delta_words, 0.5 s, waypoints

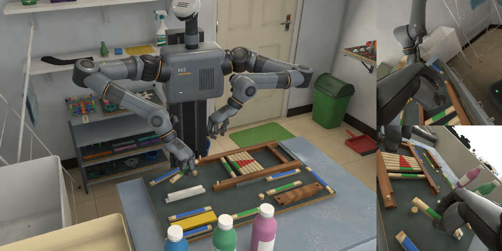R -33 784 974, -2 100 3, 80 4 -60, 12, tips 17 33 123, 25 62 124, 6 61 125, -13 41 57. L 106 717 1118, -1 100 0, 93 1 36, 22, tips 17 -27 124, 25 -66 125, 6 -66 125, -13 -40 67. Base. Camera 1748, -1 52 86, 100 2 0

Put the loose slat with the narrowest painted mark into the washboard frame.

R right 63 away 22 tipaway 2 ccw 41 tipright 1 close 12t501506498i500497499m500496499r500500500 L right 0 tipaway 0 open 1t500500500i500501500m500501500r500500500 B500500500
